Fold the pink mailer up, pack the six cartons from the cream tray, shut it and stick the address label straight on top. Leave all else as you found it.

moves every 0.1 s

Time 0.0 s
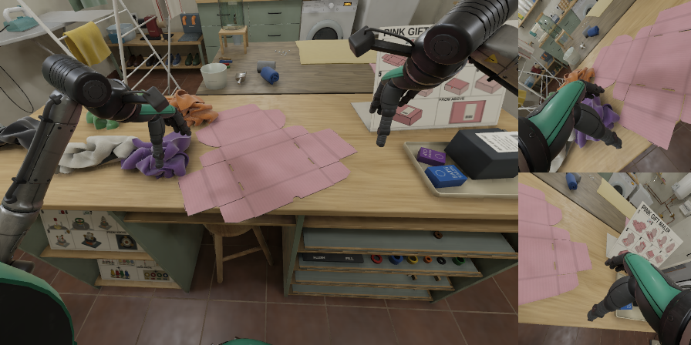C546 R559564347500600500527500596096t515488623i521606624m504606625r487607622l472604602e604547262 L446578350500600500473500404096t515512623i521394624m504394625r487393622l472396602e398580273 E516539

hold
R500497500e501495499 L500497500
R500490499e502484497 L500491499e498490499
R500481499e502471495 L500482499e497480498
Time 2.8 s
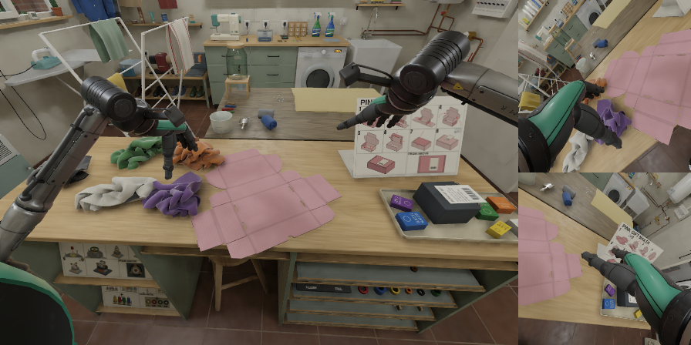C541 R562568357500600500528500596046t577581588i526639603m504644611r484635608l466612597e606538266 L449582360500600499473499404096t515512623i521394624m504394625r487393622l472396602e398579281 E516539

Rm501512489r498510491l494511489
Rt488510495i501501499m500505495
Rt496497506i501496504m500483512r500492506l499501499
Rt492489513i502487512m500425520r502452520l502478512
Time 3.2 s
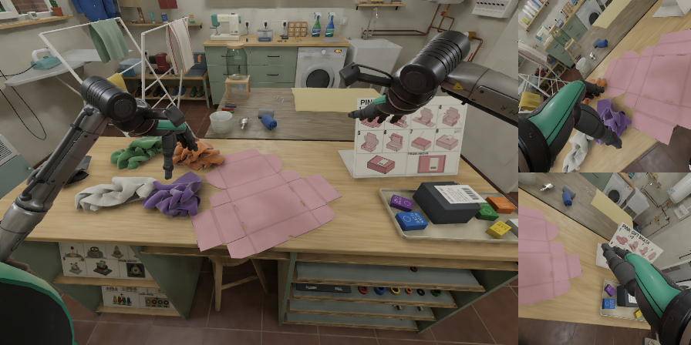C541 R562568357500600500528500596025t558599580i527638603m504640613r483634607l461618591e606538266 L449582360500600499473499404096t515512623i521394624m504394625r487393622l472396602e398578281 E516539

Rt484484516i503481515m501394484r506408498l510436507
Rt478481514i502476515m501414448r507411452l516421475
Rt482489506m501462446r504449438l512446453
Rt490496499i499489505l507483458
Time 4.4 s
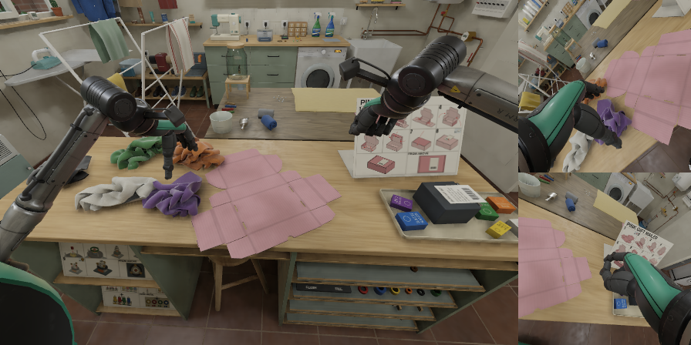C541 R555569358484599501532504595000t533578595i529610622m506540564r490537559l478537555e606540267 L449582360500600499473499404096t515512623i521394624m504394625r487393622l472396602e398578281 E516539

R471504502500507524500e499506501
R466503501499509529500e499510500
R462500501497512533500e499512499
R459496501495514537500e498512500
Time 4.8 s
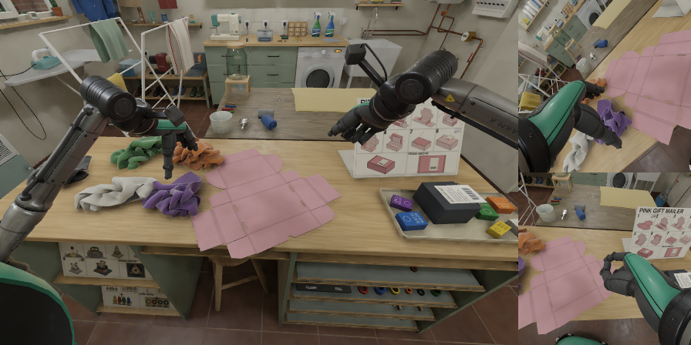C541 R540570359447585504540521589000t533578595i529610622m506540564r490537559l478537555e605543267 L449582360500600499473499404096t515512623i521394624m504394625r487393622l472396602e398578281 E516539

R458493501492515541500e498513500
R459487502489517545500e498515499
R462482503485519548500e497517499
R466477504481521551500e497517498
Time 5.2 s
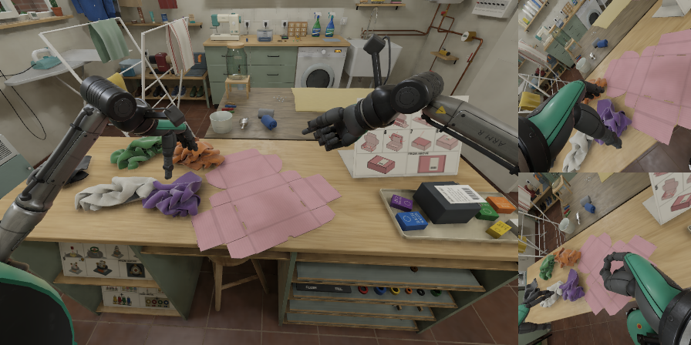C541 R522562360409539512535559573000t533578595i529610622m506540564r490537559l478537555e604549267 L449582360500600499473499404096t515512623i521394624m504394625r487393622l472396602e398578281 E516539

R472474505477521554500e497518497
R479471508473521556500e497519497
R488471511469521558500e496520497
R497472514465521560500e496521495
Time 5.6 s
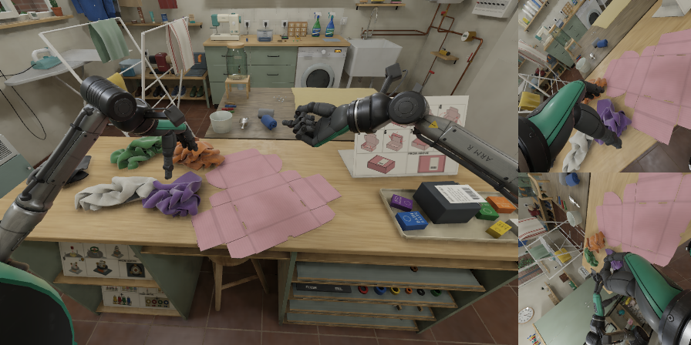C541 R515549365411475538490592538000t533578595i529610622m506540564r490537559l478537555e603556266 L449582360500600499473499404096t515512623i521394624m504394625r487393622l472396602e398579281 E516539

R507475517462520562500e496521494
R515481519460518564500e495522494
R522488520458516567500
R525494521456514571500
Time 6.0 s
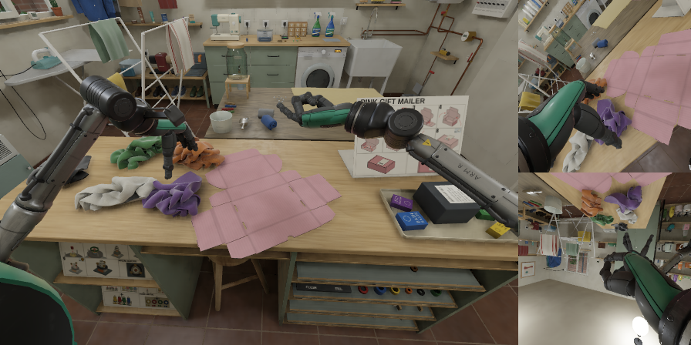C541 R523541374464449578420560502000t533578595i529610622m506540564r490537559l478537555e601564264 L449582360500600499473499404096t515512623i521394624m504394625r487393622l472396602e398578281 E516539

R522501522455512577500
R510508522457511579500
R493516519461511574500e464532506
R483523514464512563500e460529508
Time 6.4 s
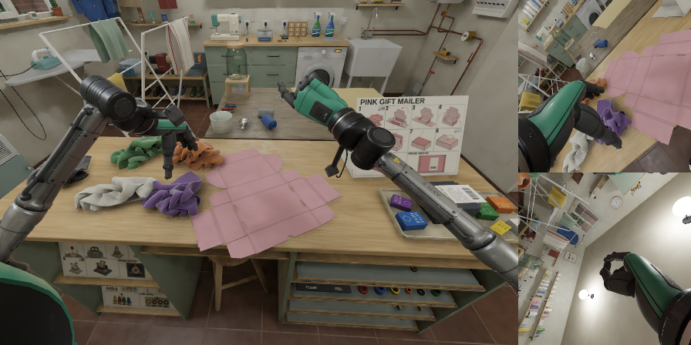C541 R528546383512493599408462509000t533578595i528610622m506540564r490537559l478537555e592574264 L449582360499600499473499404096t515512623i521394624m504394625r487393622l472396602e398578281 E516539

R485529510465513552500e464522507
R494535505465513542500e474513505
R505538501465514535500e484506504
R511539496466515529500e492501503
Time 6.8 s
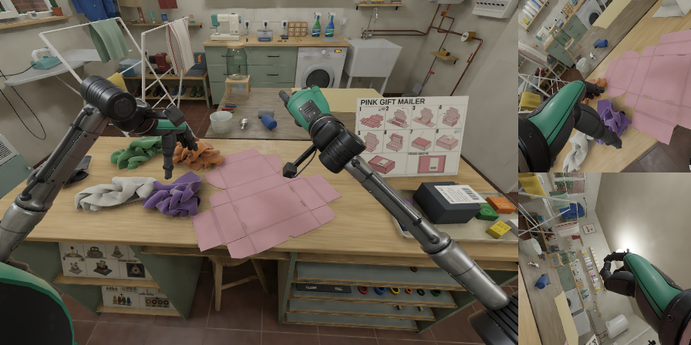C541 R527563385518549585446433550000t533578595i528610622m506540564r490537559l478537555e582580267 L449582360500600499473499404096t515512623i521394624m504394625r487393622l472396602e398578281 E516539

R512539491467515524500e496498504
R509536485469514521500e499497504
R505534481471512518500e499497503
R502531478473511515500e499497503
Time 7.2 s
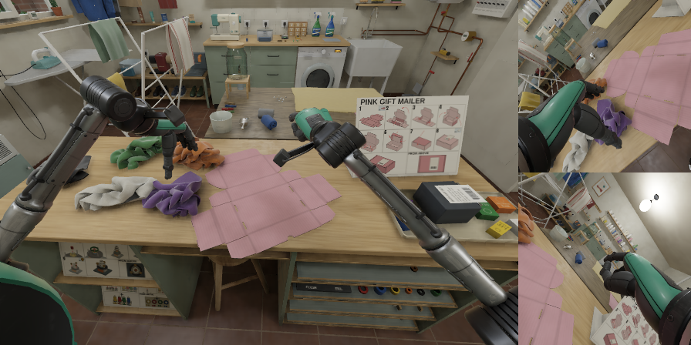C541 R530579377512583555476449582000t533578595i528610622m506540564r490537559l478537555e581580267 L449582360500600499473499404096t515512623i521394624m504394625r487393622l472396602e398579281 E516539

R501527477474510512500e499496503
R499523476476508510500e499497503
R499519477479507509500e499497503
R498515478482506507500e500497502
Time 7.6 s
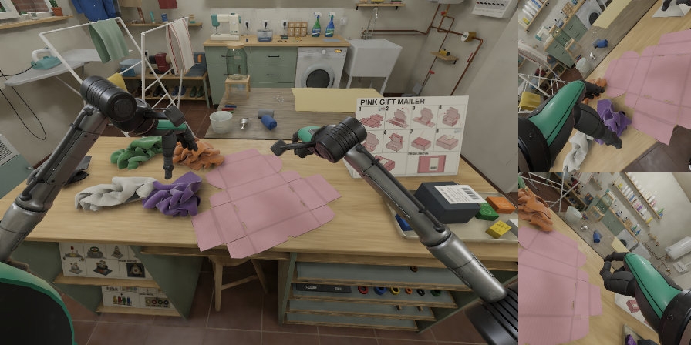C541 R529589367503597526491475596000t533578595i528610622m506540564r490537559l478537555e580579268 L449582360500600499473499404096t515512623i521394624m504394625r487393622l472396602e398578281 E516539

R498512481485505505500e500498502
R498508485489503503500e499498502
R499505489492502502500e499499502
R499502493495501501500
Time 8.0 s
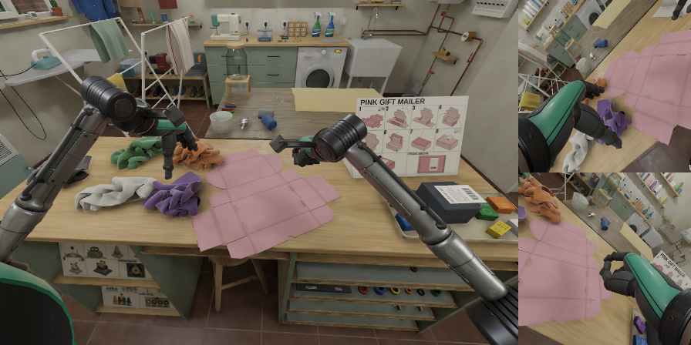C541 R528592361500599512497488599000t533578595i528610622m506540564r490537559l478537555e580578269 L449582360500600499473499404096t515512623i521394624m504394625r487393622l472396602e398578281 E516539

R500501497
R500500499499500500500
hold
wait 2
Lt514491502i501494498m500497500
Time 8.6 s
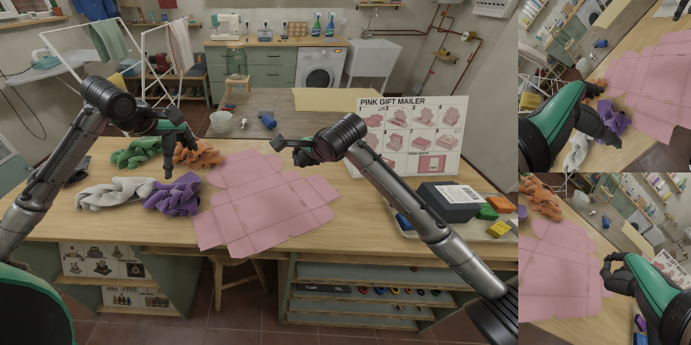C541 R528592360500599510497490599000t533578595i528610622m506540564r490537559l478537555e580578269 L449582360500600499473499404096t515512623i521394624m504394625r487393622l472396602e398578281 E516539

Lt545465498i502482491m500486497r499494498l499499499
Lt559434481i504473484m500477494r498484493l497496498
Lt542414461i505470477m500466485r496469483l493489492
Lt502418453i503480483m501472484r497475485l490481483
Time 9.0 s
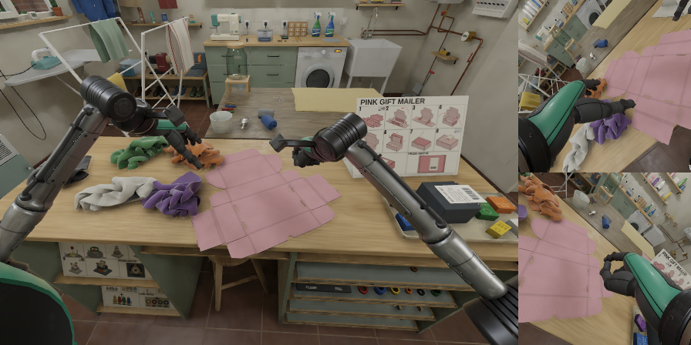C541 R528592360500599510497490599000t533578595i528610622m506540564r490537559l478537555e580578269 L449582360500600499473499404067t578451607i525369610m504369619r485376614l469393600e398578281 E516539

Lt480446468i502490489m501479484r497481484l492487488
Lt481476486r498491491
Lt489494499i501500500m500502502r499496495
Lt494506509i502509508m500542522r500516512l499505504
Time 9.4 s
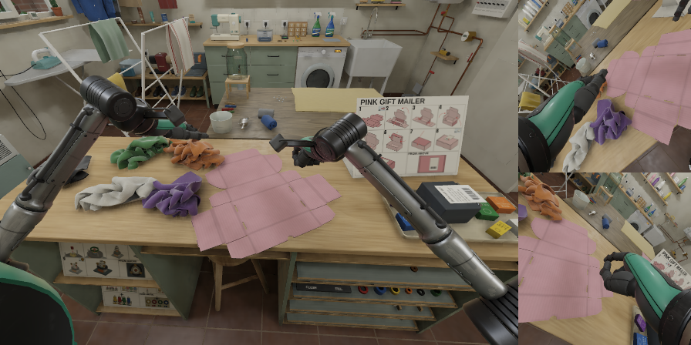C541 R528592360500599510497490599000t533578595i528610622m506540564r490537559l478537555e580578269 L449582360500600499473499404028t559399576i527361603m505350605r482356599l462381590e398578281 E516539

Lt490513515i502520515m500594508r504571520l505540516
Lt482519516i502519513m501601461r507602485l514575497
Lt478516510i501518509m501565442r507583449l516573462
Li501508503r504535442l505540450
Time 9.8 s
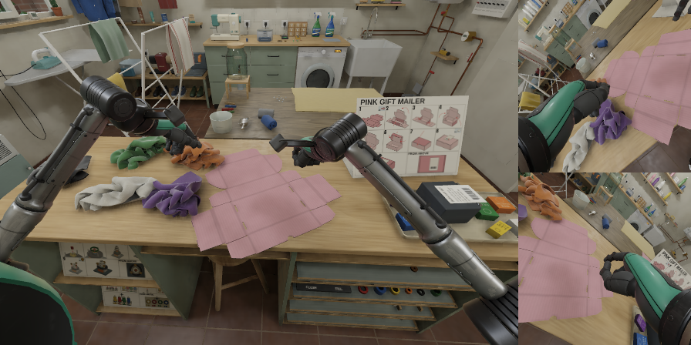C541 R528592360500599510497490599000t533578595i528610622m506540564r490537559l478537555e580578269 L449582360500600499473499404000t540416594i528387621m505460582r489459591l473455589e398578281 E516539

Lt493502498i500506501
Lt499503500i500498498m500500493r500499490l503498489
Lm500499495r500500497l501499496
B504499504
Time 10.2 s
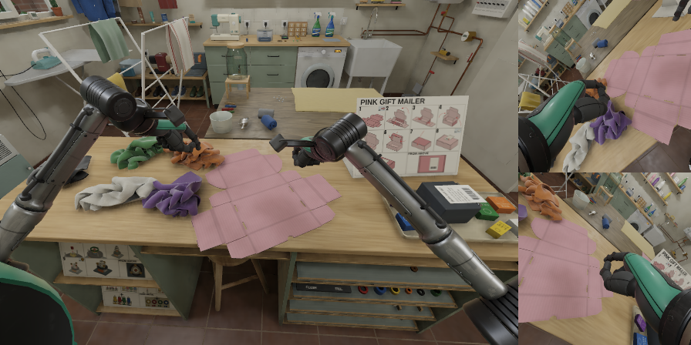C541 R528592360500599510497490599000t533578595i528610622m506540564r490537559l478537555e580578269 L449582360500600499473499404000t533421593i528391622m506460565r490463559l478463555e398578281 E516539

B512497513
L501500501 B521495523
B528493531
B534492537
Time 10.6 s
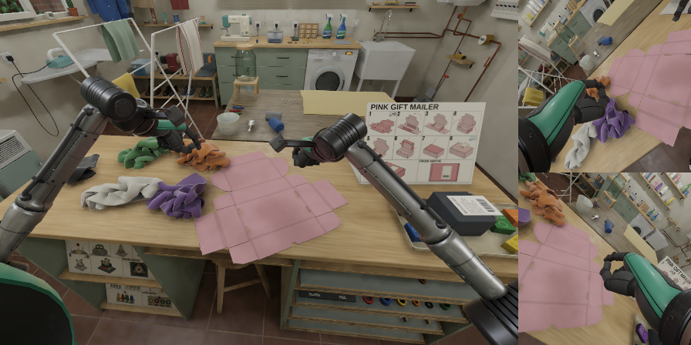C540 R528592360500599511497489599000t533578595i528610622m506540564r490537559l478537555e580578270 L450582360500600500473500404000t533422594i528390621m506460564r490463559l478462554e398579282 E516539

B538491542
B539491543
R499499500 B537491541
B532493535
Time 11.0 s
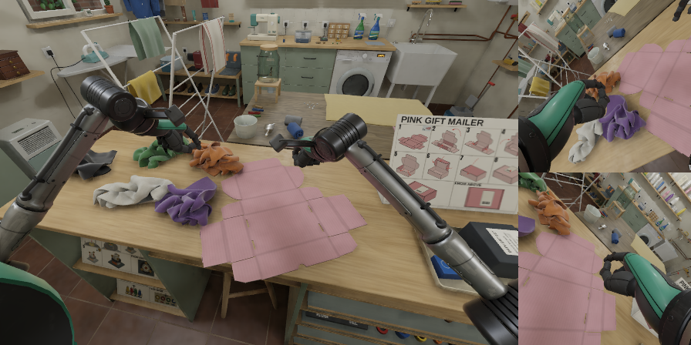C541 R528593360500599510497490599000t533578595i528610622m506540564r490537559l478537555e580578269 L449582360500600499473499404000t533422594i528390621m506460564r490463559l478462554e398578281 E516539

B525494528
B516496518
hold
hold
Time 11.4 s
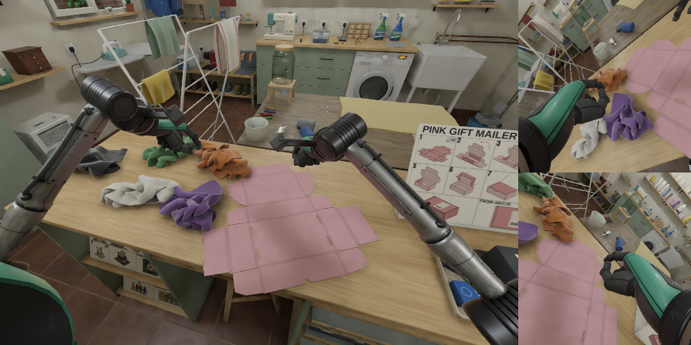C541 R528593360500600510497490599000t533578595i528610622m506540564r490537559l478537555e580578268 L449582360499600499473499404000t533422594i528390621m506460564r490463559l478462554e398578280 E516539

hold
hold
hold
hold
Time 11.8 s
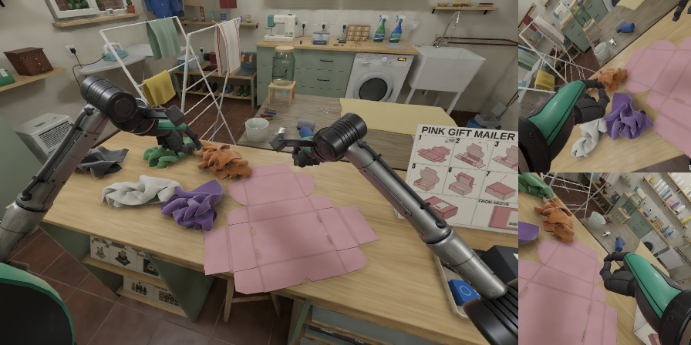C541 R528592360500599510497490599000t533578595i528610622m506540564r490537559l478537555e580578269 L450582360500600499473499404000t533422594i528390621m506460564r490463559l478462554e398578281 E516539

E490504
E468513
E444523
E434528
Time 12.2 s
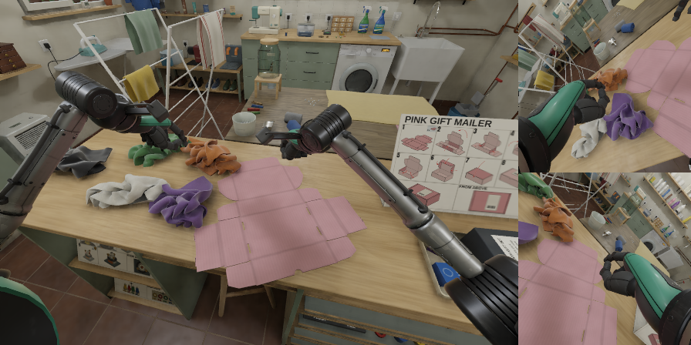C543 R516592363499599510488490599000t533578595i528610622m506540564r490537559l478537555e576577277 L438581356500600499482499402000t533422594i528390621m506460564r490463559l478462554e394578272 E511541

E447522
hold
hold
hold
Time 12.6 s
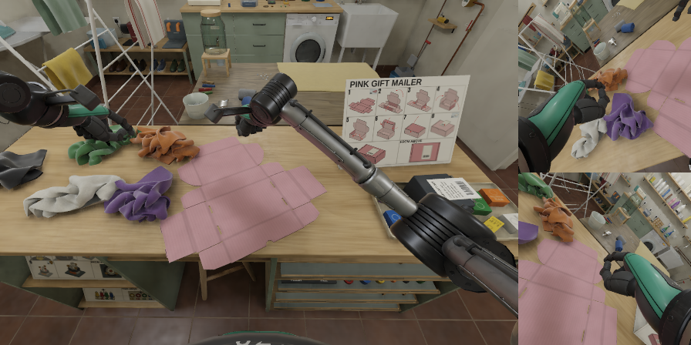C547 R492590364497599510470490595000t533578595i528610622m506540564r490537559l478537555e567576290 L416580344500600499500499400000t533422594i528390621m506460564r490463559l478462554e388576253 E500546

hold
hold
hold
R510512510500499500500 L516513504501499501500
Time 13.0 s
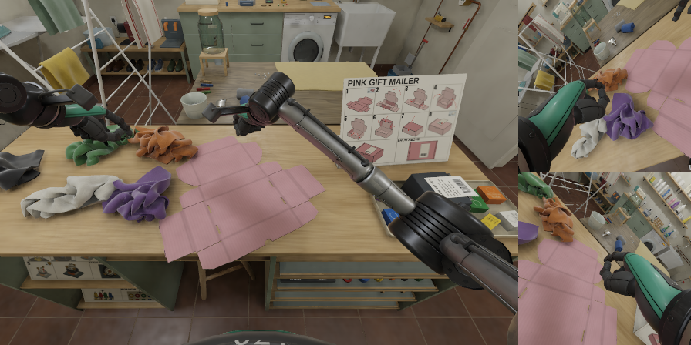C547 R492590365497599510470489595000t533578595i528610622m506540564r490537559l478537555e566576291 L416580343500600499500499400000t533422594i528390621m506460564r490463559l478462554e388576253 E500546

R519524519500498500500 L531526507502499503500
R526533525 L537537509502499504500
R525534525500498500500 L533541508503498504500
R523536523500498500500 L527546506503498504500
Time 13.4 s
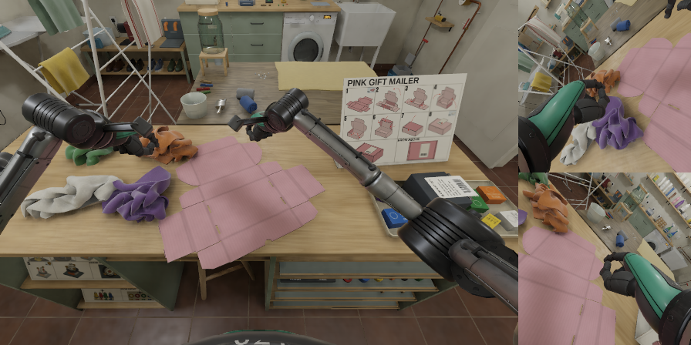C547 R501603374497600509467490594000t533578595i528610622m506540564r490537559l478537555e570577289 L429595347494600502503502400000t533422594i528390621m506460564r490463559l478462554e392581254 E500546

R521536520501498500500 L522548504503499504500
R519538518501498501500 L517549503502499504500
R517541516500497500500 L514550503503498504500
R515543514500497500500 L512552502503498504500
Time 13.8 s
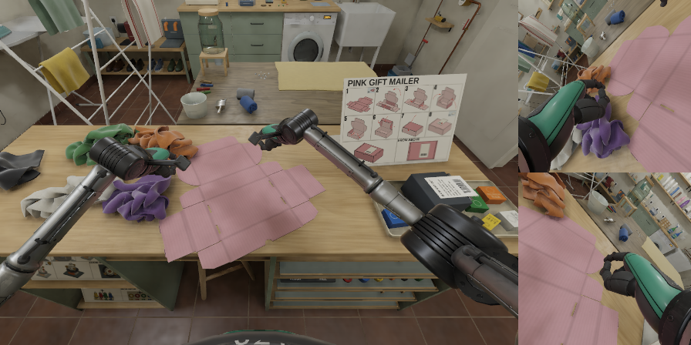C547 R509619381497600509463491593000t533578595i528610622m506540564r490537559l478537555e571579287 L436615348489599505505506400000t533422594i528390621m506460564r490463559l478462554e398588251 E500546

R512544512501497500500 L510553502503498504500
R509545508501498500500 L507552501503498504500
R506542505501498500500 L505549500503498505500
R503528502 L503532499
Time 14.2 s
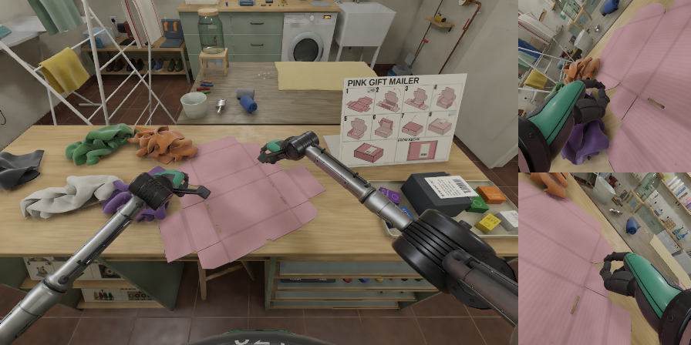C547 R512636385496599509460490591000t533578595i528610622m506540564r490537559l478537555e568581286 L438635349482598508506509401000t533422594i528390621m506460564r490463559l478462554e404593247 E500546

hold
hold
L500500500
hold
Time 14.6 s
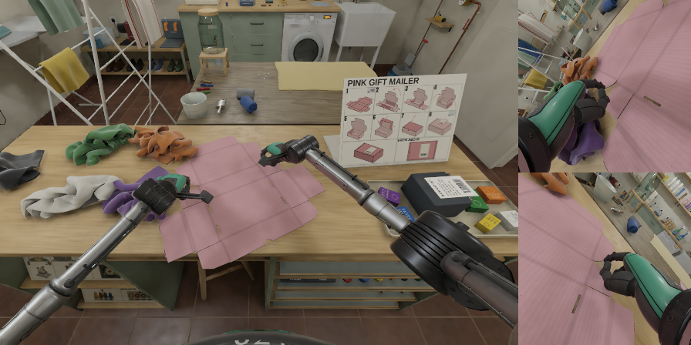C547 R512637385496599510460489591000t533578595i528610622m506540564r490537559l478537555e567582286 L438637349482598509507510401000t533422594i528390621m506460564r490463559l478462554e405594247 E500546

hold
R501505500 L500504501
R503510501 L501509501
R504514501 L502513501
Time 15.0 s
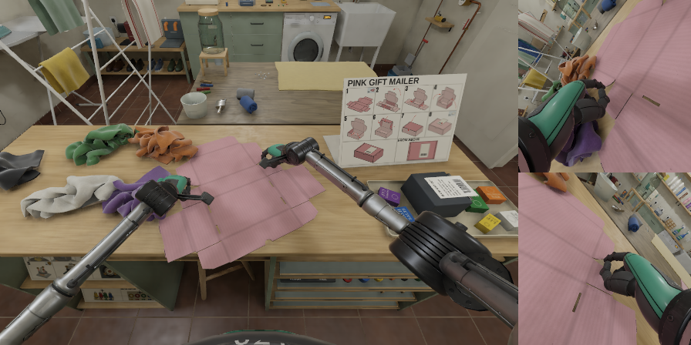C547 R513640385496599510460490591000t533578595i528610622m506540564r490537559l478537555e567582286 L438639349482598509507510401000t533422594i528390621m506460564r490463559l478462554e405594247 E500546

R504512501 L502513500
R503508500 L501508500
L500503500
R501502499499500500500
